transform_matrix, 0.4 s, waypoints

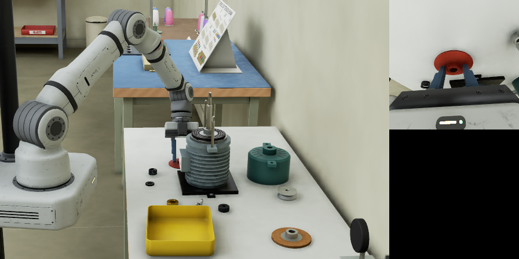R 408 403 740, 7 -47 -88, 99 15 0, 38. Base. Camera 558 -1609 1531, -5 95 -32, 100 6 3
matrix: -0.138 0.988 0.070 0.408 0.871 0.155 -0.466 0.403 -0.471 -0.004 -0.882 0.740; gripper: 0.038
base: 0.000 0.000 0.000

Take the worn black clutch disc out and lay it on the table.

matrix: -0.126 0.990 0.064 0.408 0.874 0.141 -0.465 0.403 -0.469 -0.003 -0.883 0.747; gripper: 0.044
base: 0.000 0.000 -0.001
